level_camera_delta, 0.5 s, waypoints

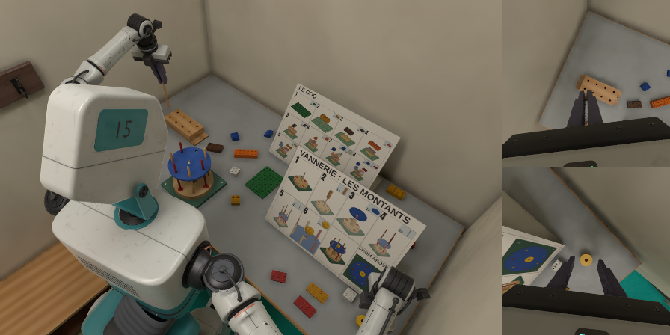R 317 986 270, 0 100 0, -14 0 -99, 56. L -346 788 1097, 5 97 24, 98 0 -19, 6. Base. Camera 1812, 0 77 64, 100 0 0

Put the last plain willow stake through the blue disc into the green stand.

R500500500 L582449347501489501494 B500500500
